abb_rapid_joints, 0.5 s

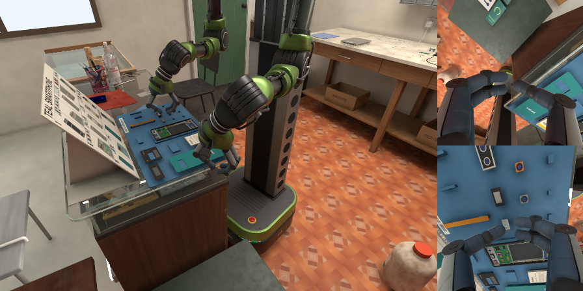R joints -24 -12 112 -31 -70 -132, 435 -130 38, 4 -2 -100, -93 37 -5, 13, tips 0 -16 130, 12 14 131, -12 14 131. L joints 17 10 92 40 -95 103, 533 285 57, 0 0 -100, 41 -91 0, 8, tips 0 13 129, 12 -12 131, -12 -11 131. Torso joints 787. Base. Camera 862 657 501, -54 -60 -59, -73 69 -3
T_ROB_R: MoveAbsJ [-23.6,-11.9,112.1,-31.0,-70.1,-132.0], vmax, fine, tool0;
T_ROB_R: g_MoveTo 12.6;
T_ROB_R: Set_thumb [0.0,-15.6,129.6];
T_ROB_R: Set_index [11.5,14.2,130.9];
T_ROB_R: Set_middle [-11.5,13.9,130.9];
T_ROB_L: MoveAbsJ [17.0,9.6,92.5,40.0,-94.8,103.4], vmax, fine, tool0;
T_ROB_L: g_MoveTo 7.7;
T_ROB_L: Set_thumb [0.0,13.2,129.5];
T_ROB_L: Set_index [11.5,-11.8,130.7];
T_ROB_L: Set_middle [-11.5,-11.4,130.5];
Set_torso [787.1];
Set_base [0.0,0.0,0.0];

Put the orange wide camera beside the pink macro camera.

T_ROB_R: MoveAbsJ [-19.0,-23.5,115.7,-38.2,-60.3,-124.7], vmax, fine, tool0;
T_ROB_R: g_MoveTo 12.9;
T_ROB_R: Set_thumb [0.0,-15.8,130.0];
T_ROB_R: Set_index [11.5,14.3,130.8];
T_ROB_R: Set_middle [-11.5,14.1,131.1];
T_ROB_L: MoveAbsJ [16.9,9.8,92.2,39.9,-94.7,103.4], vmax, fine, tool0;
T_ROB_L: Set_thumb [0.0,13.2,129.4];
T_ROB_L: Set_index [11.5,-11.5,130.5];
T_ROB_L: Set_middle [-11.5,-11.7,130.7];
Set_base [0.2,-0.1,0.0];
